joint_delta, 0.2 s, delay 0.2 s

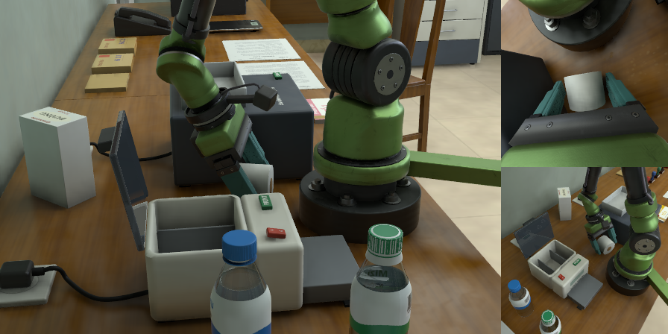R joints 36 20 -40 144 -10 54 -13, 12 -150 31, -26 38 -89, 96 17 -20, 77. Camera 834 144 427, -87 -32 -39, -34 94 -1

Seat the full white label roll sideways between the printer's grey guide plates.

R500500500500500500500476
